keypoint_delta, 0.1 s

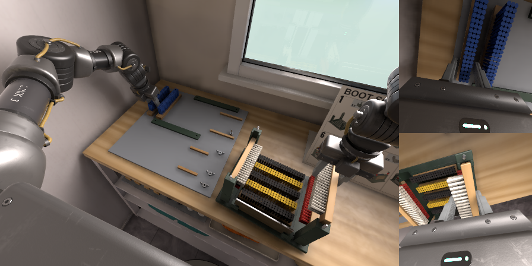R 344 462 246, 1 100 0, 86 0 -52, 45. L -217 578 690, 14 94 30, 90 0 -43, 38. Base. Camera 630, 0 76 66, 100 0 0

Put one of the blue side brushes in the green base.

R500500501508499494491499504 L500499500466501517534501484 B500500500
